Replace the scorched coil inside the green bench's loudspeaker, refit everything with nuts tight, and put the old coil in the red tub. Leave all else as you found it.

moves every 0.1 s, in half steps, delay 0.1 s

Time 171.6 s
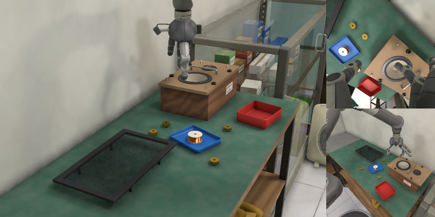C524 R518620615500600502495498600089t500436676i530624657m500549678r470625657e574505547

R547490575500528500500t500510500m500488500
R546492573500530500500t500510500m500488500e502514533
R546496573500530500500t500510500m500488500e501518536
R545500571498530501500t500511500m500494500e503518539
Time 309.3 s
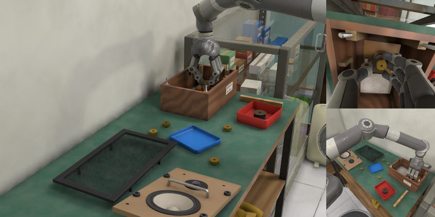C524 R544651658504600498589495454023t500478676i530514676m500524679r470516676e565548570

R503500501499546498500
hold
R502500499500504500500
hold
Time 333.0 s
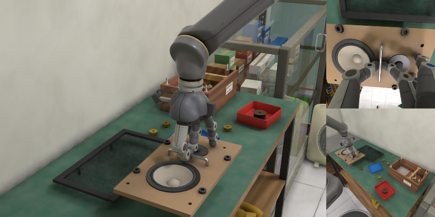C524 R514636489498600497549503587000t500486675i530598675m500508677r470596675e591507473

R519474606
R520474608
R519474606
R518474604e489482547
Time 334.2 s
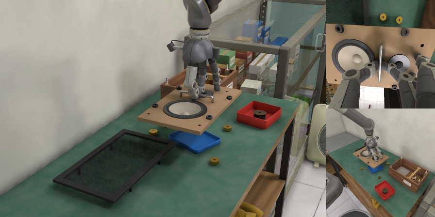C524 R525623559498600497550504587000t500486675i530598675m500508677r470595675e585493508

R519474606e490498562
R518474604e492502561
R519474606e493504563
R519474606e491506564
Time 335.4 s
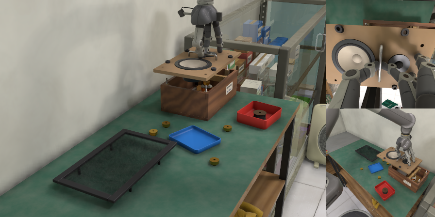C524 R537612630498600496550505587000t500486675i530599675m500508677r470595675e578502549

R518494601e503538578
R515512578e503540564
R510528552e501536547
R503540523e496530530
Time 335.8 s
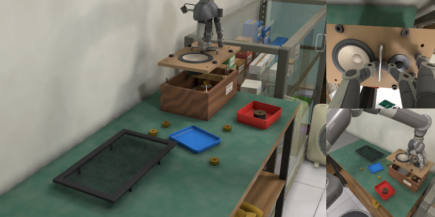C524 R540614650498600495550505587000t500486675i530599675m500508677r470595675e578511565

R501546506t500531483m500454465r500499501e492522515
R501544497e493518508
R500532496e496512509
R501514497e498506505
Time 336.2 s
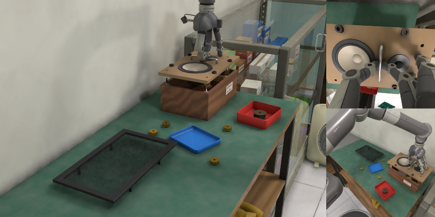C524 R540625652498600496550505587000t500486675i530599675m500508677r470595676e576517570

Re501500502
R501492497
hold
hold
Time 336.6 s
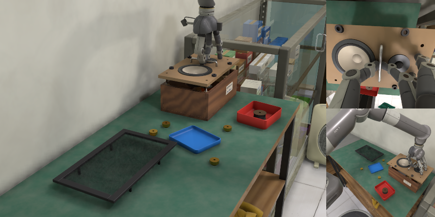C524 R540626652497600496550505587000t500486675i530599675m500508677r470595676e576518570

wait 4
R502492499
hold
hold
R501494497
hold
hold
R502498499496502502500
R501506497496502500500
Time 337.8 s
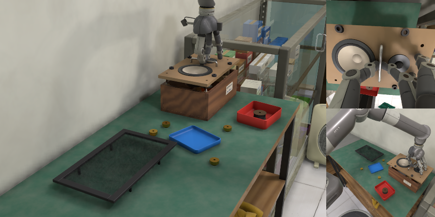C524 R540626651498600496550505587000t500486675i530599675m500508677r470595676e575518569

R501510497
R502512499
R504514498
R502516499
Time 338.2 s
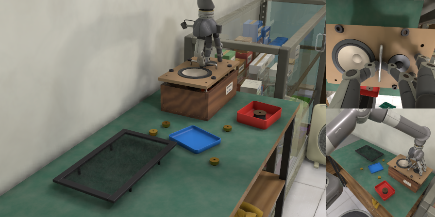C524 R540630651498600495550505586000t500486675i530599675m500508677r470595676e575520571

R500514500
R500510500
R502502499
hold
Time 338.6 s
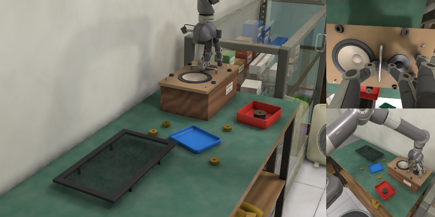C524 R540634651498600495550505586000t500486675i530599675m500508677r470595676e574522571

hold
R502498499500500500500t500516492m500474485
Rt500499500i500500501m500499500r500500501
R501496497t500498500i500501500m500501500r500501500
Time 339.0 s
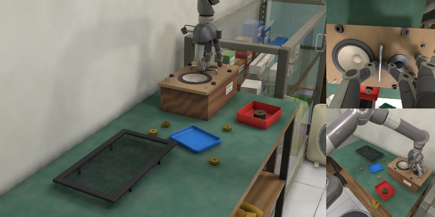C524 R540634651498600496550504586000t500486675i530599675m500508677r470595676e574522571

R502496499t500498500i500499500m500502500r500500499
R502496499t500497499i500498500m500502499
R500496500t500492500i500508495m500509500r500508496
Rt500482500i500519488m500520500r500519490
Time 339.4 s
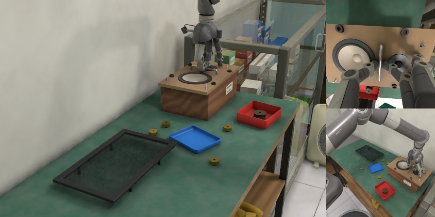C524 R541633651498600496550505586006t500483675i530595678m500512678r470595676e574522571

R500498500t500476501i500523485m500527500r500518490
Rt500479500m500523500r500516489
R502496499t500488500i500518486m500518500r500513490
R502488499m500510500r500510492
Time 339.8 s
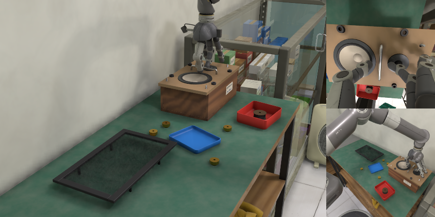C524 R540633651498600495550505586049t500463676i530611668m500534678r470614666e574522571

R501478502m500508500
R501472502i500505496m500502500r500503497
R501472502i500504496m500498500
R500482500i500502498
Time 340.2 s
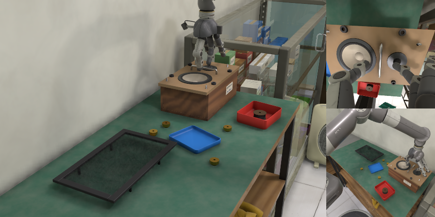C524 R541629651498600495551505586063t500458676i530622659m500544678r470623658e575519570

hold
Rm500498500r500501500
hold
hold
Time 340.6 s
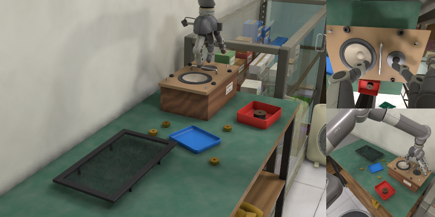C524 R541627651498600495550505586061t500458676i530624657m500542678r470625657e576518570

hold
hold
R498502501
hold
R500500500
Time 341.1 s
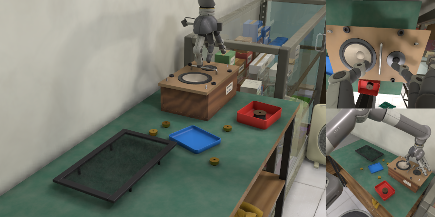C524 R541627651498600495550505586060t500458676i530624657m500541678r470625657e576519570

hold
hold
Rt500497501i500499501m500502501r500498501
Rt500485504i500491507m500514504r500490508
Rt500467505i500479515m500526504r500479515
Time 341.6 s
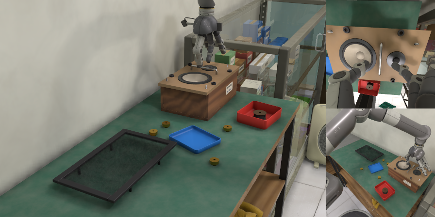C524 R541627651498600495550505586062t500456676i530624658m500542678r470623658e576519570

Rt500456500i500472517m500541500r500472517
Ri500475514m500537497r500475514
Rt500480496i500484508r500484508
Rt500489496
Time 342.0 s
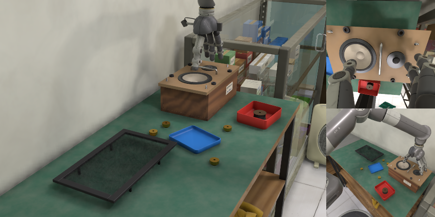C524 R541627651498600495550505586146t500416679i530595676m500585680r470595676e576519570

Rm500503499
Rt500495498
R496484493500496500500t500505499i500491500m500492499r500491500
R488456482502490499500t500511500i500488500m500488500r500488500
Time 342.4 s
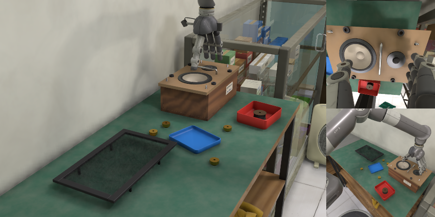C524 R541627651498600495550505586152t500409676i530591678m500590678r470590678e576519570

R475446461502484499500t500512500i500489500r500489500
R459458436502480499500t500509499i500489499m500489499r500490499
R447478419502480499500t500507500i500489500m500489500r500489500
R445494414504482498500t500506500i500489500m500489500r500489500
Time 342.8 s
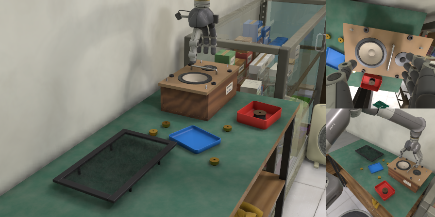C524 R534617641499600497539504592129t500422676i530575678m500574678r470575678e576512563

R445506414504482498500t500507500i500488500m500488500r500488500
R443512415502484499500t500507500i500488500m500489500r500489500
R445516416500484500500t500507500i500488500m500489500r500489500
R445518416502484499500t500508499i500488500m500488500r500488500
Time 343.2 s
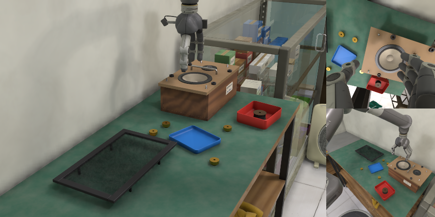C524 R521619622500600499527501596108t500429676i530561678m500561678r470561678e573508550

R446524418502484499500t500509499i500488500m500488500r500488500
R447534419502482499500t500510500i500488500m500488500r500488500
R451548426502482499500t500510500i500488500m500488500r500488500
R458560434503480501500t500511500i500488500m500488500r500488500
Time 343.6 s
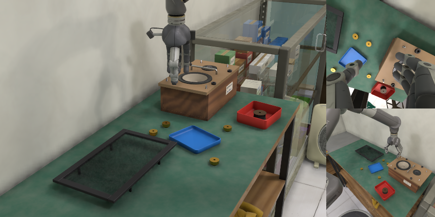C524 R510625604501600500514500599085t500438676i530547678m500547678r470547678e570510541

R465574444503480501500t500511500i500488500m500488500r500488500
R472584456503480501500t500510500i500488500m500488500r500488500
R479588470501482502500t500512500i500490500m500489500r500489500
R488582482501486502500t500512500i500495500m500494500r500494500
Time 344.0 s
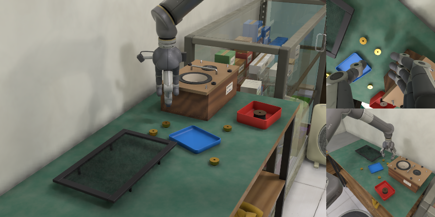C524 R502642593501600502498498600060t500450676i530533678m500533678r470533678e564518536

R495566491501488502500t500512500i500496500m500496500r500496500
R498548496501492502500t500512500i500498500
R500528500501496502500t500508500i500499500m500499500
Rt500508498i500495499m500495499r500495499
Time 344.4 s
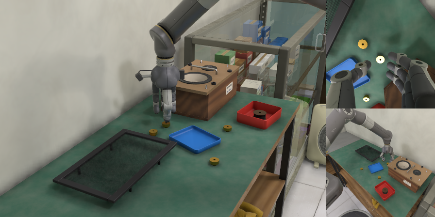C524 R501655591500600503491497600041t500463676i530528678m500528678r470528678e561526537

R500500500t500503500i500499500m500500499r500499500
Rt500507498i500497499m500497499r500497499
Rt500516496i500493498m500494498r500493498
R500500500t500502500i500501500m500501500r500501500
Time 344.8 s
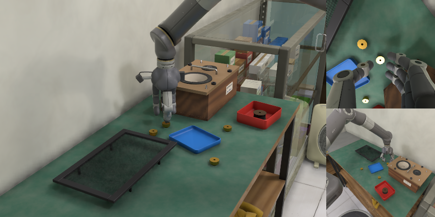C524 R501656591500600503490497599033t500470675i530525677m500525677r470525678e560527537

Ri500503501m500503501r500503501
hold
Ri500503501
hold
Rr500501500
